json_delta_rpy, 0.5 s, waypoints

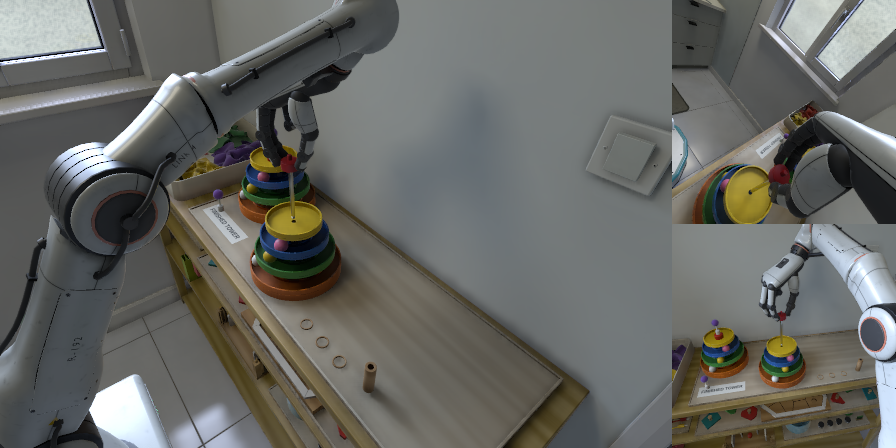R 566 176 300, 1 1 -100, -34 94 1, 28, tips 21 42 176, 33 90 178, 9 91 178, -15 61 79, -31 60 72. Base. Camera 215 -412 663, 49 62 -61, 79 -61 2

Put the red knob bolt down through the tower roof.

{"arm": {"position": {"x": 0.0, "y": 0.0, "z": -77.5}, "rotation": {"roll": 0.0, "pitch": -0.1, "yaw": 0.0}, "grip": 0.09, "thumb": {"thumb_x": 1.6, "thumb_y": 17.5, "thumb_z": -4.8}, "index": {"index_x": -1.4, "index_y": -8.2, "index_z": -2.5}, "middle": {"middle_x": -0.2, "middle_y": -8.1, "middle_z": -2.8}, "ring": {"ring_x": -0.4, "ring_y": -0.4, "ring_z": 0.0}, "little": {"little_x": 0.6, "little_y": -0.1, "little_z": 0.0}}, "base": {"forward": -0.1, "left": 0.0, "turn_left": 0.0}}
